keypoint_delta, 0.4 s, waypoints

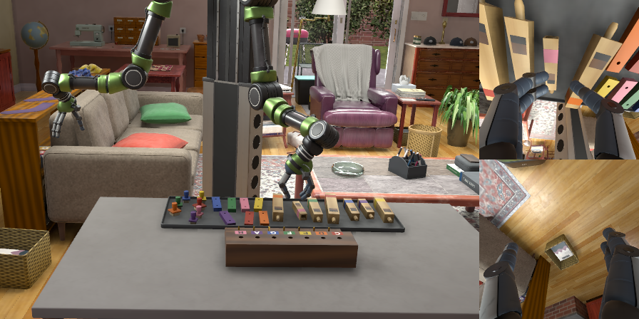R -730 607 2234, 0 100 0, -53 0 -85, 126, tips 0 -75 146, 12 74 147, -12 74 147. L 208 648 1648, -2 99 17, -99 0 -11, 32, tips 0 25 146, 12 -24 147, -12 -24 147. Base. Camera 722, 1 31 95, 100 -3 0

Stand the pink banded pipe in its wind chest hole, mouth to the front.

R500500500 L497523493495500497504500502t500500500i500500500m500500500 B500500500
